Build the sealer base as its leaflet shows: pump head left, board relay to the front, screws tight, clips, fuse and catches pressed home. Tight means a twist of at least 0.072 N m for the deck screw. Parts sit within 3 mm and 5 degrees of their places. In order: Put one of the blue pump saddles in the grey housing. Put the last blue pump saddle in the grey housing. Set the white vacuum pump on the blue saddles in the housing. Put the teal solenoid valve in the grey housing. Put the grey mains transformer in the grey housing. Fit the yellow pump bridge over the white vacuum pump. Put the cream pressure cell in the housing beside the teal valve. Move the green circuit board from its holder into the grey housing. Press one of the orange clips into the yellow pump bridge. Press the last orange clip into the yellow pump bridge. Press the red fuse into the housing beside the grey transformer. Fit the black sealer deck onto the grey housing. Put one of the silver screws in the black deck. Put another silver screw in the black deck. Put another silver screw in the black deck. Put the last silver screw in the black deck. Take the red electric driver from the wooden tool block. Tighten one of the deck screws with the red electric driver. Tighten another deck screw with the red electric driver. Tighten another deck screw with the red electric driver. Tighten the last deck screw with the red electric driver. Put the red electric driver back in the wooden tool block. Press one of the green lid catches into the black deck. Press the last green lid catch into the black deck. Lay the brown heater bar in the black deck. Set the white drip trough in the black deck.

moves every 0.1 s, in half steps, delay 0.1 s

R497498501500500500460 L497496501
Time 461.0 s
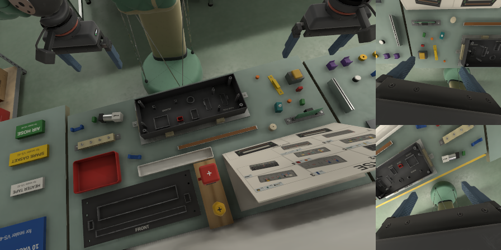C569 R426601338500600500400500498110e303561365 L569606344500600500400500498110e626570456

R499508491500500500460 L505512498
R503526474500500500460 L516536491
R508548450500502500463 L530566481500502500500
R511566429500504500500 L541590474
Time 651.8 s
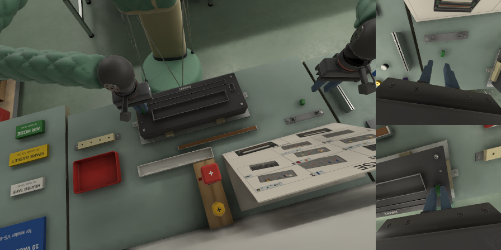C569 R444646324500600500403500475011e321586354 L595641336500600500400500506028e627576458

hold
hold
hold
R497482501 L489522500
R492466499 L482548498
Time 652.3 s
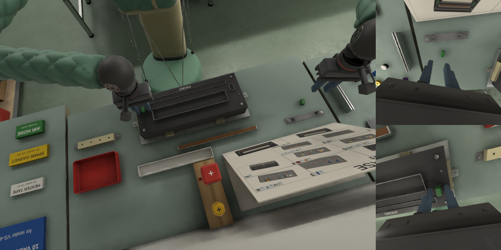C569 R444646324500600500403500475030e321586354 L595641336500600500400500506028e627576458

R464456493 L479558499
R435456487500502500500e455482520 L479552499
R409458480501504498500e433482531 L485528499498498499500
R398460476e429486536
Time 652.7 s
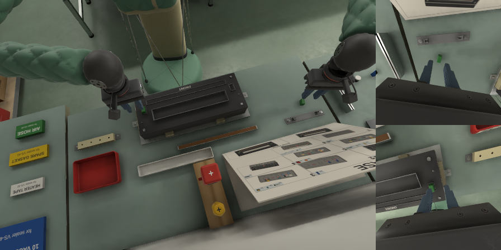C569 R438639322500600500403500475030e315582356 L591653335500600501400500506028e626577455

R394466475500504500500e433490538
R400470477
R423474483500502500500 L499498502
R447482487
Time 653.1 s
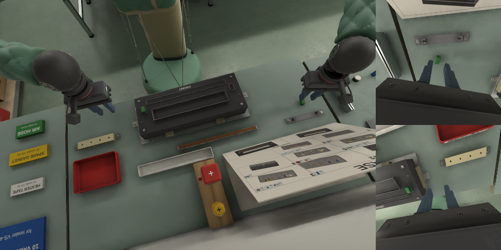C569 R419632318501600500403501478030e299579365 L590654335500600500400500505028e626577455

R470490494
hold
hold
hold
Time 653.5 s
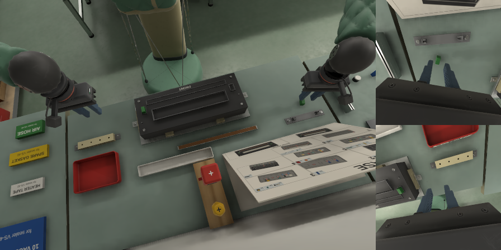C569 R409629315501600500402501478030e294578369 L591654335500600500400500505028e626577455

L499512504
L499528504499502502500
L499532502
L499526502500500500500
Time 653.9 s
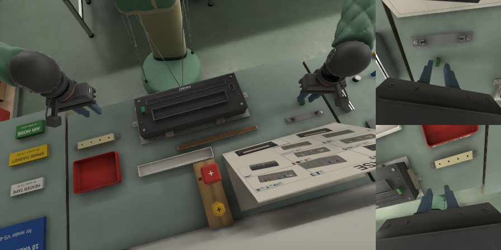C569 R409629315500600500402500478030e294578369 L591658335500600500400500506028e626578455

L499516502
hold
hold
hold
hold
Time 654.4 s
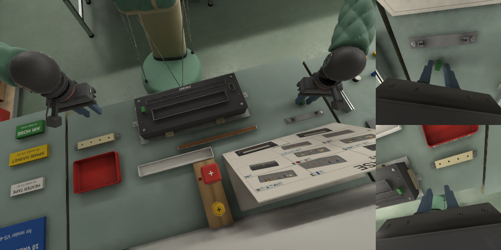C569 R409629315500600500402500478030e294578369 L591662335500600500400500506028e626578454

L497496501500500500472
hold
hold
hold
hold
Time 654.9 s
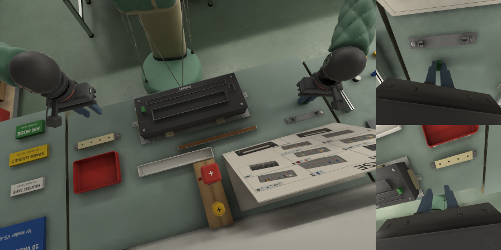C569 R409629315500600500402500478030e294578369 L591662335500600500400500506011e626578454

hold
L499492504
L497474503
L490454503500498500500
L459434507500492500500
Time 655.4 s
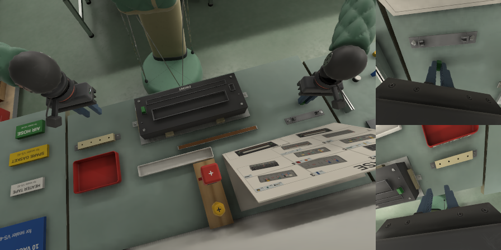C569 R409629315500600500402500478030e294578369 L591660335500600500400500506011e626578454

L425426513500488500500
L396434518500486500500
L380450520500484500500
L371466521500482500500
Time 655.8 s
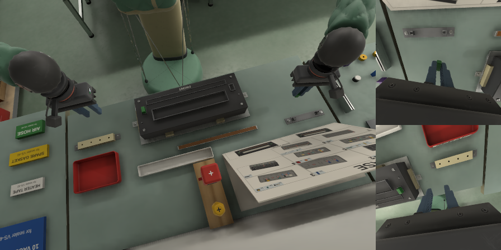C569 R409629315500600500402500478030e294578369 L577647337500600499400500498011e626576454

L369474521502482501500e481472436
L368478523502482501500e480466433
L368478523500482500500e475468427
L371482521500484500500e471470421
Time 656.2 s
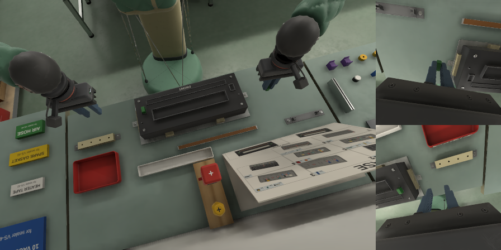C569 R409629315500600500402500478030e294579369 L550641341500600500401500485011e623571444

L380488520501488503500e467474420
L416504514501492503500e475482440
L454518509
L483516505499498502500
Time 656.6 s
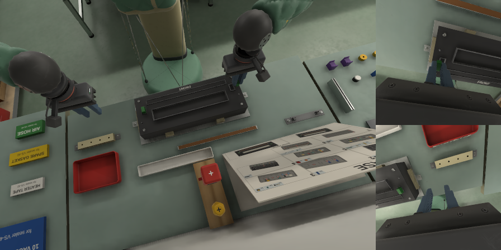C569 R409629315501600500402501478030e294578368 L526640345500600500403500476011e618566430

hold
hold
hold
L496502501501500498500
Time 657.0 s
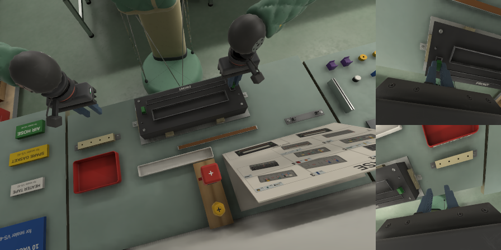C569 R409629315500600500402500478030e294578369 L525642345499600500403499475011e617566429

L496510499
L498516499
L501518503
L501510503
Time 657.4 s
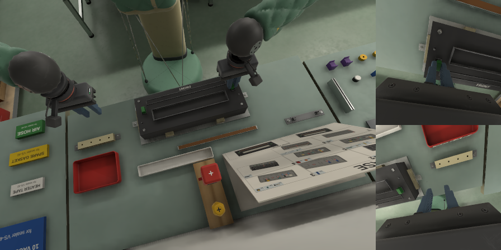C569 R409629315500600500402501478030e294578369 L524645345500600500403500475011e617567428

L501510503501500498500
hold
hold
L501506503
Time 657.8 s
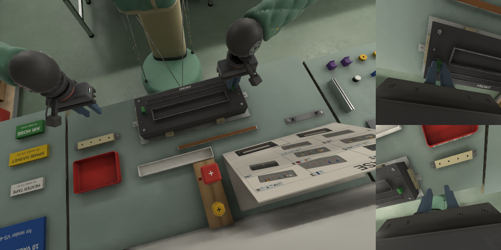C569 R409629315500600500402500478030e294578368 L524645345500600499403500475011e617567428

L503502503
L502500505
hold
L496498505
